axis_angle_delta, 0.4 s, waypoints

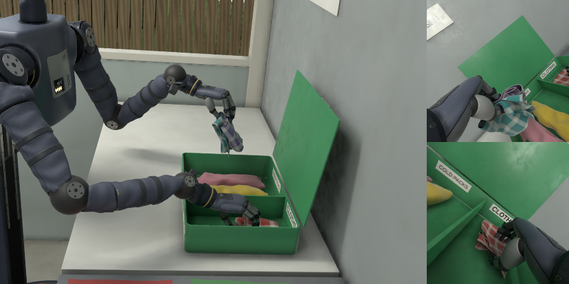R 681 -47 33, 41 11 -90, 87 23 43, 40, tips 15 19 124, 21 74 125, 4 74 125, -12 74 122, -27 77 109. L 573 239 237, 50 -5 -87, -86 8 -50, 3, tips 16 -33 126, 22 -52 126, 3 -51 126, -13 -49 122, -28 -49 110. Base. Camera 746 -1334 832, -12 91 -39, 98 17 8

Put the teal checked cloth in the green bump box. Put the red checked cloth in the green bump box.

right position: -0.8 -0.1 0.0; rotation: 0.63 -0.61 -0.48 0.7; gripper: 4.0; thumb: 0.0 0.0 0.0; index: 0.0 0.0 0.1; middle: 0.0 0.0 0.0; ring: 0.0 0.0 0.0; little: 0.0 -0.1 0.0
left position: 0.0 0.0 0.1; gripper: 0.0; thumb: 0.1 -2.5 -0.9; index: -0.2 1.3 -0.5; middle: 0.1 0.6 -0.3; ring: 0.0 0.1 -0.1; little: 0.0 -0.1 0.0
base: 0.0 0.0 0.0
